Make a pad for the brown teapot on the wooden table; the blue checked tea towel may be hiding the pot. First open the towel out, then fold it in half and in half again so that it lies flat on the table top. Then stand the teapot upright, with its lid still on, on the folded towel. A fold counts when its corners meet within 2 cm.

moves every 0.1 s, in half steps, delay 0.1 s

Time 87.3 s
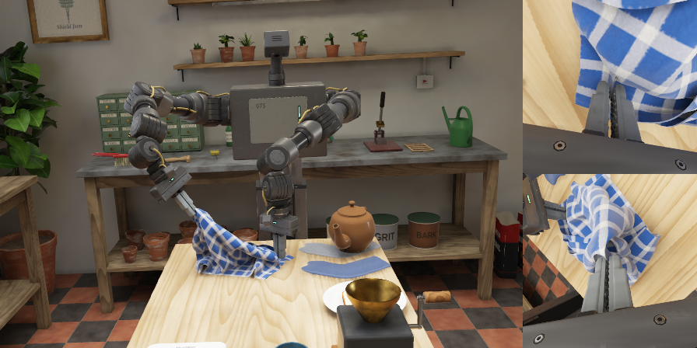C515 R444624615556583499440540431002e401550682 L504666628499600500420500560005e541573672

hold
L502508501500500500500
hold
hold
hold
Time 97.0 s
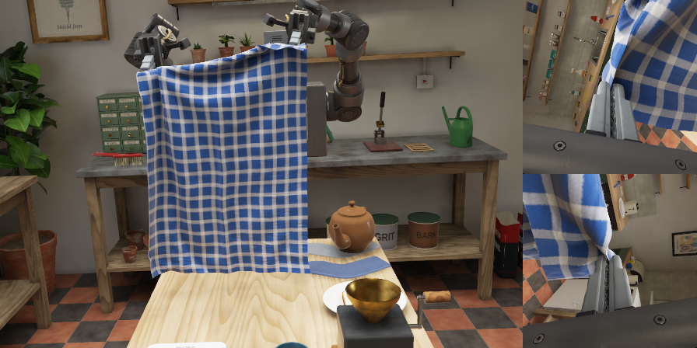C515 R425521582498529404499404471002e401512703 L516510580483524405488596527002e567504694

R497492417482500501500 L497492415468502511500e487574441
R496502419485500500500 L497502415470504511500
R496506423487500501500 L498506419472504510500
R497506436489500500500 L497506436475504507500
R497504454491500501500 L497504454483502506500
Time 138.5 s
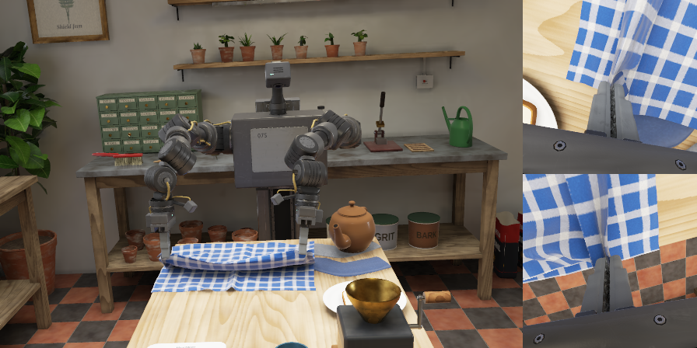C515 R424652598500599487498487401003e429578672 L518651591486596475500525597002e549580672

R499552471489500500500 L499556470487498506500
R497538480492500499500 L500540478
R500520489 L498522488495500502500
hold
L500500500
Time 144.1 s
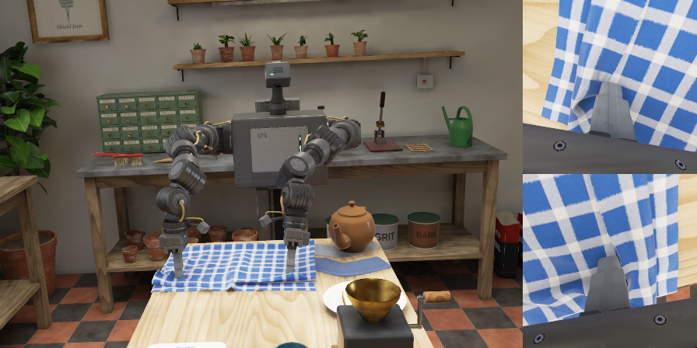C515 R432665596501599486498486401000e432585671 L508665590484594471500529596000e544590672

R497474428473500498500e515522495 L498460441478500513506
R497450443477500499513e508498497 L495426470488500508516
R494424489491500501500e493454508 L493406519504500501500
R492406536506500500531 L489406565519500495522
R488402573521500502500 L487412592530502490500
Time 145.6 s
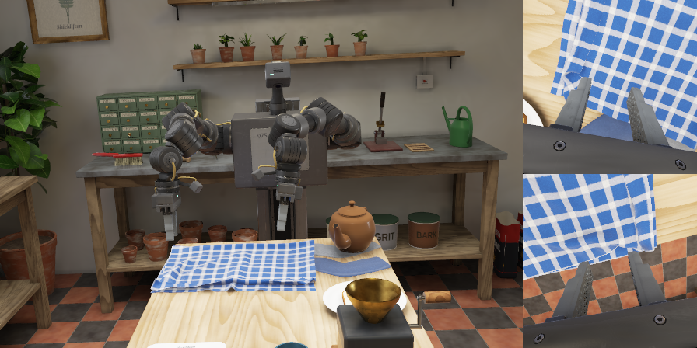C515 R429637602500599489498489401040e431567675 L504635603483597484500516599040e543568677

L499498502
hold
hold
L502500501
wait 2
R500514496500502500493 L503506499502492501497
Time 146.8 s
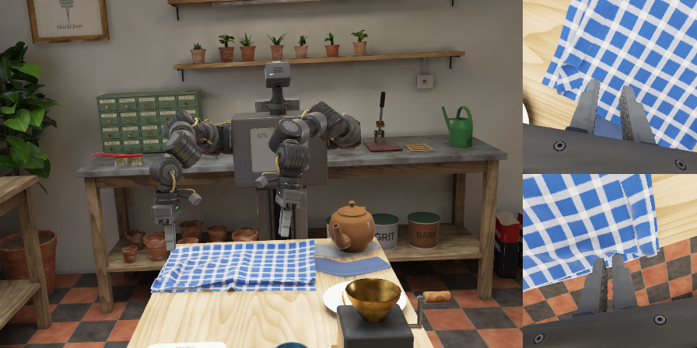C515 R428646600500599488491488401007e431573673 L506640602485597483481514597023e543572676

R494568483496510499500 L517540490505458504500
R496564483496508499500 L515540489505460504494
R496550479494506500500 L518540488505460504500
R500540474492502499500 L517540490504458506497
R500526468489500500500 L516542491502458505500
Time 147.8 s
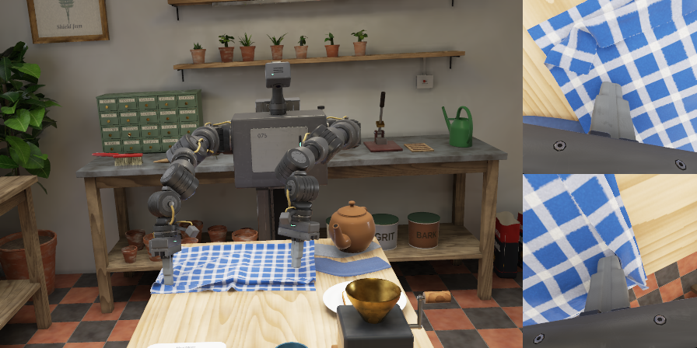C515 R427664585502596472484473405000e433592670 L514662596488597481427505568000e542590673

R499498450477500499500 L506512436477498510500
R497496449477500499500 L506502431474500511500
R496494451476500501500 L505498429470500511500
R496490455478500502500 L505496429467500513500
R499470471485500500500e500498500 L505498429465500512500
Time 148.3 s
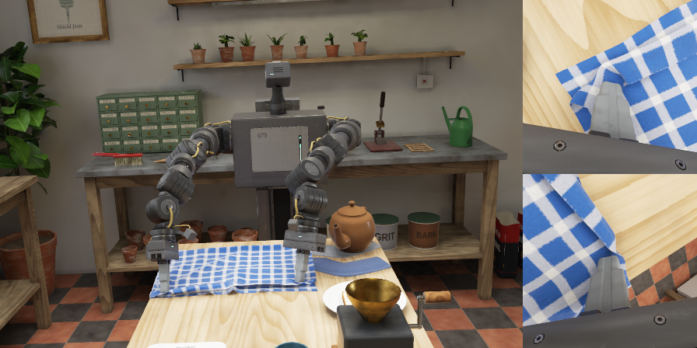C515 R426664573502589454484455412000e433596669 L515665581481590461425513565000e545597671

R499450491494500500510e495474502 L506494427463498511500
R503440514504500500508e486448503 L506482431466498510500
R502442538513500501514e481436510 L503468443470498510510
R505452558522500500500e484438509 L497442486490500504508
R508456570526500500515 L490424530512502498515
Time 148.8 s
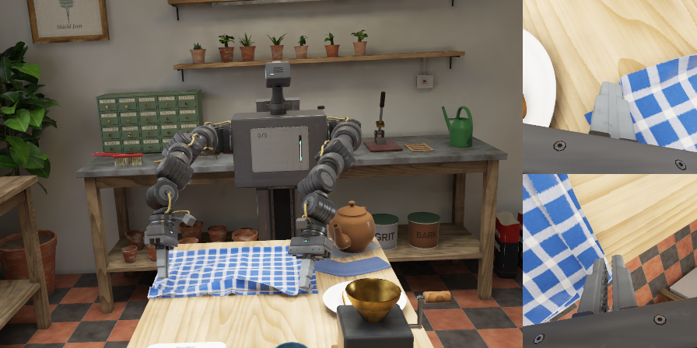C515 R426652575502589455484455412010e431589670 L516661566475575439423523560005e551601669

R509460579530500501500 L484418571529502492500
R508460583530500501508 L480436598537502489519
R506464582530500499500 L476446609541502489500
R507466580530502499506 L477450611542502487510
R507470574530502501500 L477450611544502487500
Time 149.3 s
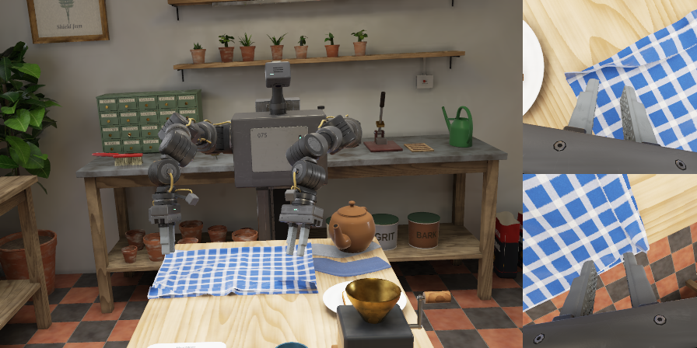C515 R428643593501597476484477404035e428575673 L512644584479589459425512566032e552582670

R507472568525500502504 L478452610541502489505
R507476559522500500500 L482458594536502491500
R503480546517500500500 L487470570527500491500
R502490527513500501500 L493484540
L498494516508500497500e493490506
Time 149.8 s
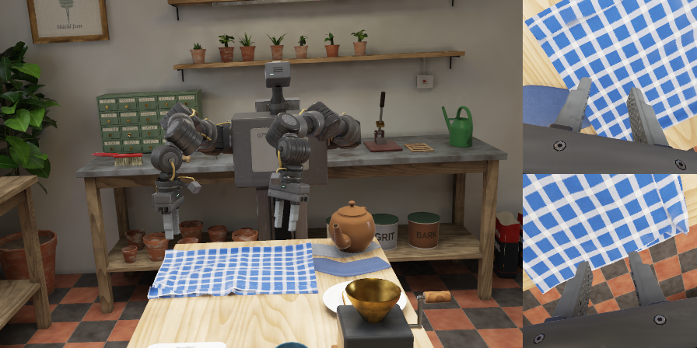C515 R429637607500600494484494402040e430567675 L507634605486598485427500568040e541572676

L503500503e504494500
Le502496501
hold
R499498502
hold
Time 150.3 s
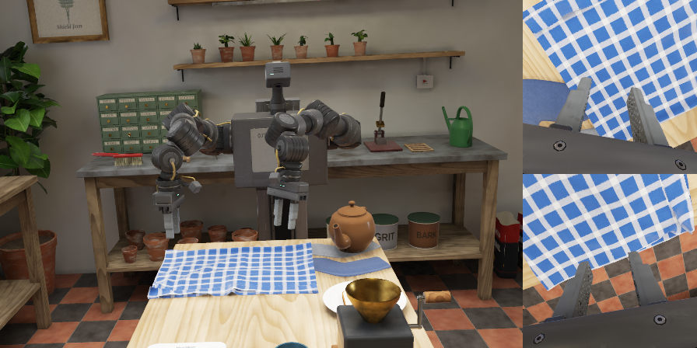C515 R429637607500600495484495401040e432567675 L507634606487598487427499568040e540570677

hold
R502498501 L501502498
R502498501
hold
hold
R515508484494500498496 L481512514496500505496
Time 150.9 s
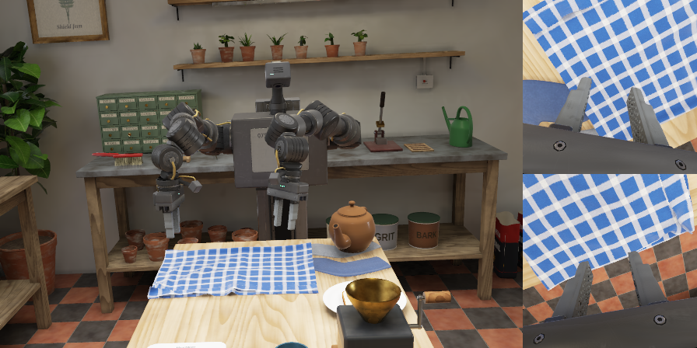C515 R429636607500600495484495401040e432567675 L507634606487598487427499568040e540571677

R533518466486498497487 L460524529493502508487
R554532442478498496500 L436534547488504513500
R568538426472496495488 L419538556485504516482
R577544415470496494500 L408542562482502519500
R581544412468496494492 L405544565482502519492
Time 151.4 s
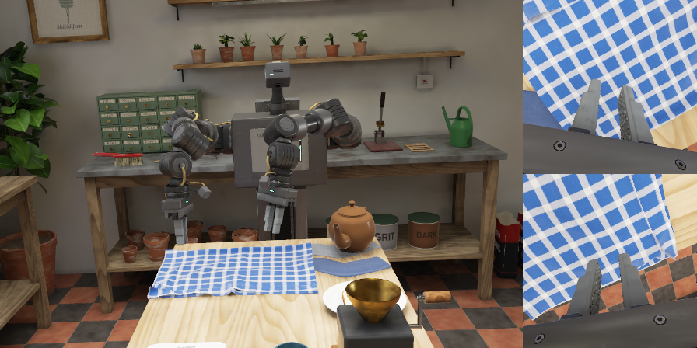C515 R438642598503599483485484402018e433571673 L496641613480596481428499570019e551570674

R578546413469498492500 L405546565482502519500
R578544413467498491490 L405546565483504517496
R580546414466496493500 L407548566483504517500
R574548418468496494500 L410550563483504517495
R554558440477498497500 L433562549486502514500
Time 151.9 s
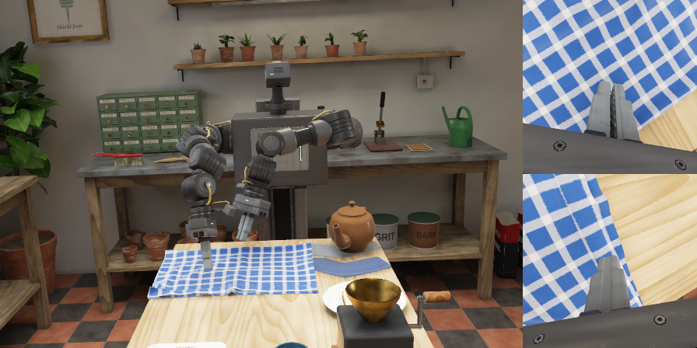C515 R457653578510591459486461409000e443585670 L473652628466588467430500571003e553578671

R532566463486498499500 L458570530492500510500
R516554483 L481558514
R506534491 L493536506
R501512498 L499514502
hold
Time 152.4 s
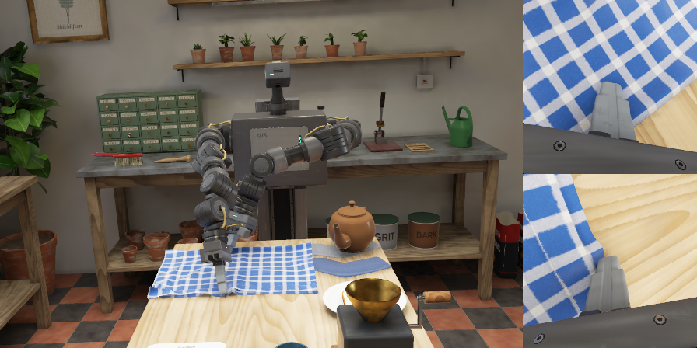C515 R465665569512585450486451414000e453600669 L462665635460583461430499572000e549589671

L500504504
L500504511
L500504522
L502504527
L502504527
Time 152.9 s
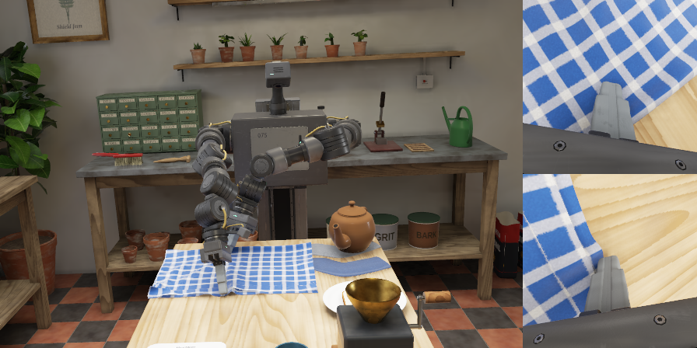C515 R465664569512585449486451414000e453600669 L462665638459583461430500572000e549589670

L501504520
L500504511
hold
hold
hold
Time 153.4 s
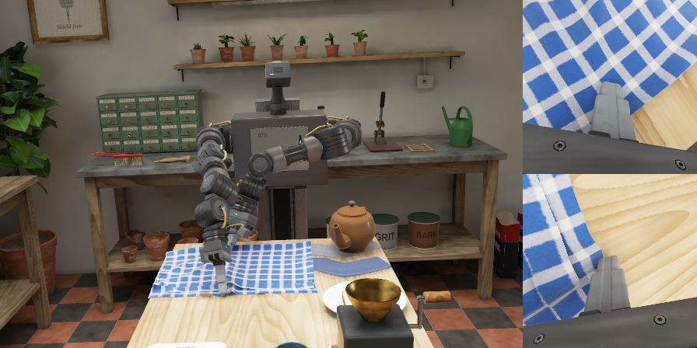C515 R465664569512585449486451414000e453600669 L462665642459583461430500572000e549588670

L501506509
L501506518
L501506524
L502506522
L502506516501502498500
hold
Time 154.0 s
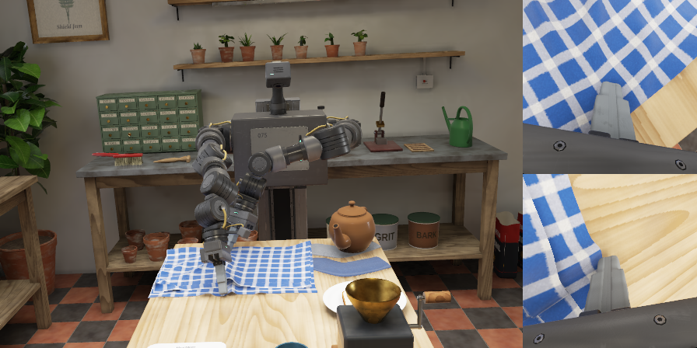C515 R465664569512585449486451414000e453600669 L462665645459582461430500572000e549588670

hold
hold
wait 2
R500488500
R494470504
R477466519502502501500
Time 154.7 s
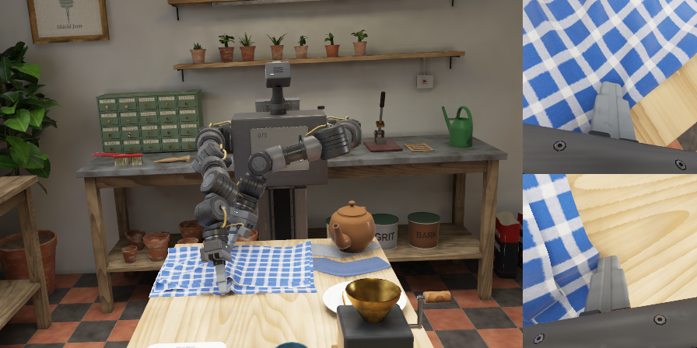C515 R466663569512585449487451414000e453600669 L463665646459582461431500572000e549588670

R458476539501502503500e388440505
R447482552500500504500e371450511
R435488565502500505500
R434500568502500505500
R444524553
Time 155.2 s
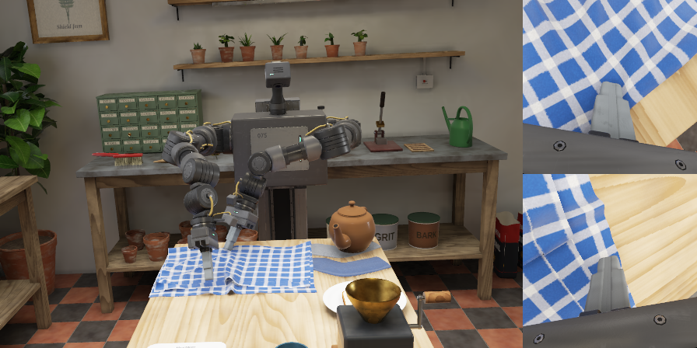C515 R454658580509586450487451414000e429588671 L463665646459582461431500572000e549588670

R464540531
R485538511502500501500
R497524503
R500510500
R498506499
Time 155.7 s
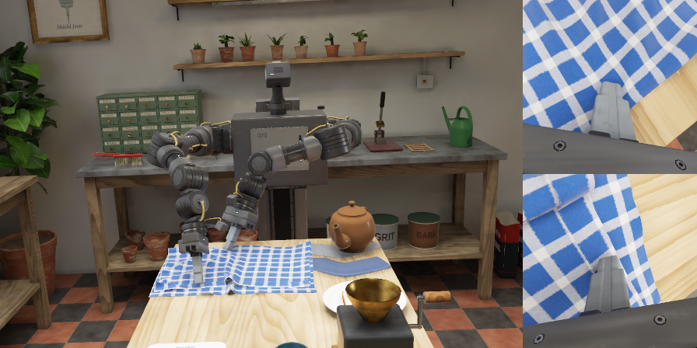C515 R448664585508586450488451414000e416589674 L463665646459582461431500572000e549588670

R499506491
R500504478
R499506465
R499506454502500501500
R497504449
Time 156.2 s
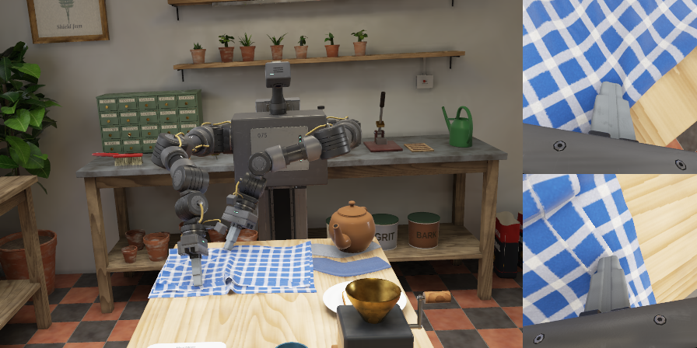C515 R447664581508586450488451413000e420590672 L463665646459582461431500572000e549588670

R497502449
R497500454500502500500
R496500457e601546491
R500488463e586546496
R508454490504498501500e539492499
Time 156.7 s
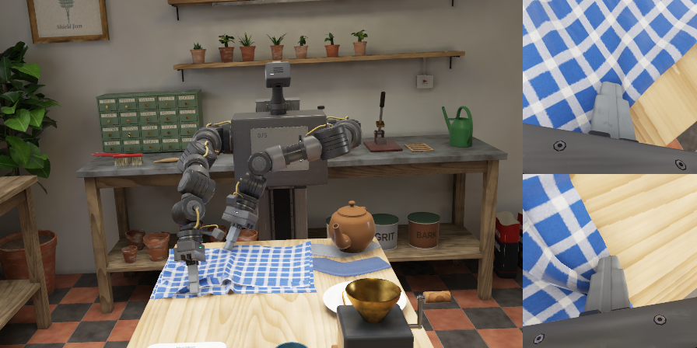C515 R446665571507587451487453413000e441597669 L463665646459582461431500572000e549588670

R514422523511498500500
R522406552520500499500
R530414570525500502500
R532432565525500502500
R527448552521498502500
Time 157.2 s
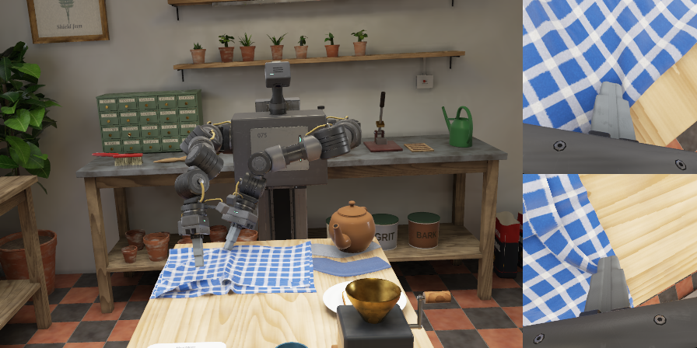C515 R451647579507593463488464408000e445585670 L463665646459582461431500572000e549588670

R515472532514500501500
hold
hold
hold
hold
hold
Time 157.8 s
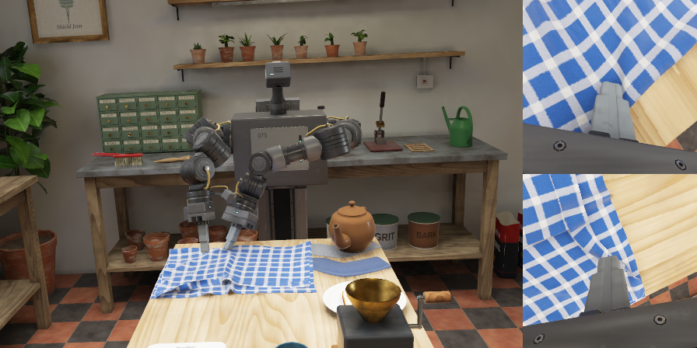C515 R454641585506595470488471405000e448579671 L463665646459582461431500572000e549588670

hold
R501502498
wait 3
L509480499
L520456497
L552440484500500494500
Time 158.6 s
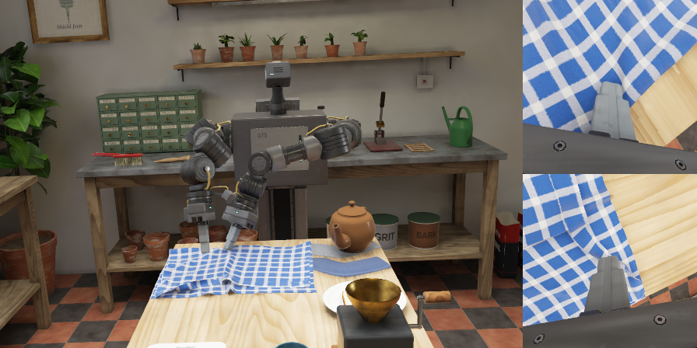C515 R454642584506595470488471405000e449579671 L463664646459583461431500572000e550587670

R502500505501500498500 L584446473502500490500e564442496
R514502525501502492500 L606460461501500487500
R528504548501504487500 L612474457501500487500
R544498574499506480500 L611484454500502485500
R555494593500508474500 L606486452497502486500
